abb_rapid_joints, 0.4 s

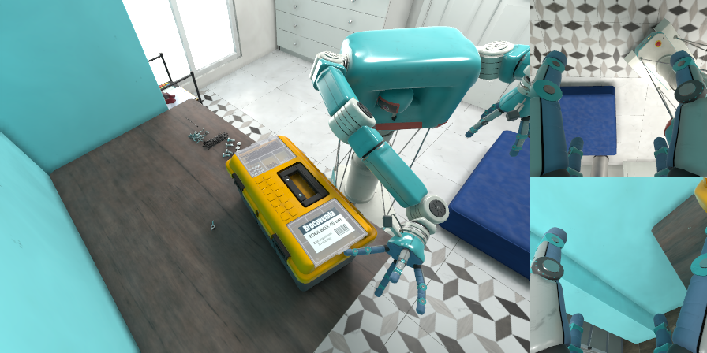R joints 102 19 -114 50 -144 77 113, 758 -217 194, 78 -61 -12, -10 7 -99, 126, tips 0 -73 123, 100 0 105, 0 73 123, -72 0 123. L joints 99 51 -51 108 -69 110 -6, 388 143 283, 0 0 -100, 0 -100 0, 126, tips 0 73 123, 73 0 123, 0 -73 123, -73 0 123. Torso joints 318. Camera 948 -424 799, -64 -8 -77, -3 100 -8
T_ROB_R: MoveAbsJ [101.9,19.2,-113.7,49.7,-143.9,77.0,112.9], vmax, fine, tool0;
T_ROB_R: g_MoveTo 126.1;
T_ROB_R: Set_thumb [0.0,-72.6,123.2];
T_ROB_R: Set_index [100.0,0.0,104.9];
T_ROB_R: Set_middle [0.0,72.9,123.3];
T_ROB_R: Set_ring [-72.4,0.0,123.3];
T_ROB_L: MoveAbsJ [99.2,50.9,-51.3,107.5,-68.7,110.4,-5.8], vmax, fine, tool0;
T_ROB_L: g_MoveTo 126.1;
T_ROB_L: Set_thumb [0.0,72.7,123.1];
T_ROB_L: Set_index [72.8,0.0,123.1];
T_ROB_L: Set_middle [0.0,-72.8,123.1];
T_ROB_L: Set_ring [-72.8,0.0,123.1];
Set_torso [318.5];

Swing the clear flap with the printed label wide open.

T_ROB_R: MoveAbsJ [102.2,20.1,-113.7,51.4,-144.0,77.6,113.4], vmax, fine, tool0;
T_ROB_R: Set_thumb [0.0,-72.5,123.2];
T_ROB_R: Set_index [99.8,0.0,104.9];
T_ROB_R: Set_middle [0.0,72.6,122.7];
